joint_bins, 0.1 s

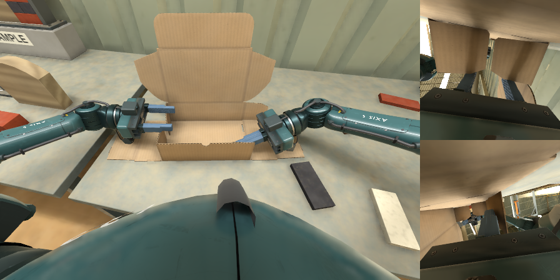R joints 75 47 -96 97 -26 55 -96, 387 -43 894, -33 88 -34, -94 -35 0, 0. L joints 44 67 -65 102 -12 50 -108, 431 156 931, 13 -99 -5, 99 13 6, 56. Torso joints 334. Base. Head 6 51. Camera 103 7 1256, 63 7 -78, 11 -99 0

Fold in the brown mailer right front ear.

132 131 127 128 125 123 136 0 128 128 128 128 128 128 128 136 128 128 128 128 128 128
